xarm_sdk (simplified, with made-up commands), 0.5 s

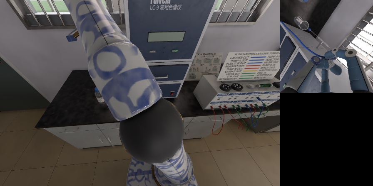R 535 292 593, 77 15 -62, 61 12 79, 13, tips 0 28 103, 8 0 128, -8 0 128. Base. Head -5 47. Camera 19 144 748, 68 -6 -73, -9 -100 0
arm.set_servo_cartesian([535.5, 292.1, 592.9, 128.1, 0.1, 100.9])
arm.set_gripper_position(81)
arm.move_thumb(0.0, 28.3, 102.6)
arm.move_index(7.6, -0.3, 127.9)
arm.move_middle(-8.4, -0.1, 128.0)
base.move(0.0, 0.0, 0.0)
head.move(-5.0, 47.0)

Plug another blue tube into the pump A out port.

arm.set_servo_cartesian([535.1, 292.0, 592.8, 128.1, 0.1, 100.9])
arm.set_gripper_position(80)
arm.move_thumb(0.0, 28.2, 102.6)
arm.move_index(-8.2, -0.4, 116.0)
arm.move_middle(7.0, -1.8, 116.4)
base.move(0.1, 0.0, 0.0)
